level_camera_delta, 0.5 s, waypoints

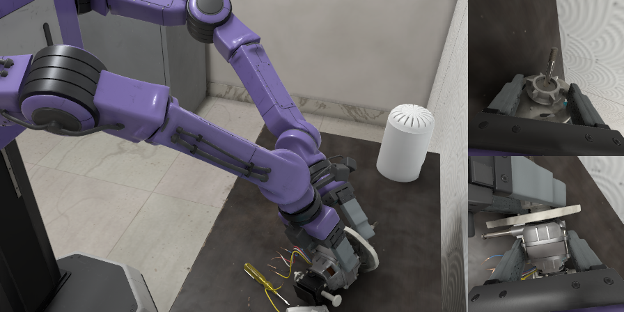R 175 658 572, 48 88 1, 61 -32 -73, 67. L 226 666 617, 47 51 -72, 23 -86 -46, 70. Camera 725, 0 61 79, 100 0 0

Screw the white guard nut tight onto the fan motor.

R501500500499501501490 L508492504513487501493
